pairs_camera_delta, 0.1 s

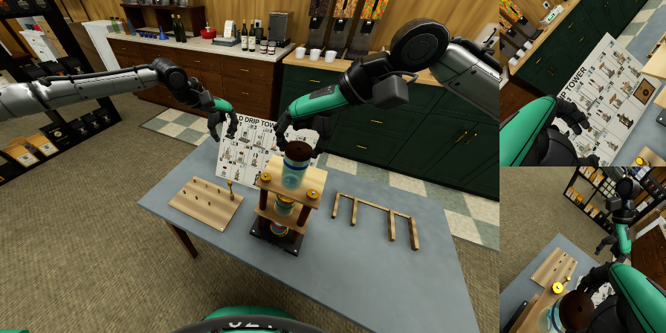R 104 -40 385, -1 70 72, -90 -32 30, 49, tips 15 13 124, 23 78 125, 6 77 125, -10 42 56, -22 42 51. L -79 -99 553, 0 69 72, -72 50 -48, 36, tips 15 -21 124, 24 -73 125, 6 -72 126, -10 -40 66, -22 -39 59. Base. Head 0 43. Camera 1389, 0 -70 -72

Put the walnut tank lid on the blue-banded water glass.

R: position x=+0 y=-1 z=+0 grip=-14 thumb thumb_x=+1 thumb_y=+2 thumb_z=+0 index index_x=+0 index_y=-1 index_z=+0 middle middle_x=+0 middle_y=-1 middle_z=+0 little little_x=+0 little_y=+0 little_z=+0 | L: position x=+1 y=+14 z=+9 rotation rx=+0.0 ry=-0.9 rz=-0.9 thumb thumb_x=+0 thumb_y=+0 thumb_z=+0 index index_x=+0 index_y=-1 index_z=+0 middle middle_x=+0 middle_y=+0 middle_z=+0 ring ring_x=+0 ring_y=+0 ring_z=+0 little little_x=+0 little_y=+0 little_z=+0 | base forward=+0 left=+0 turn_left=+0.0 | head pan=-0.2 tilt=-0.1
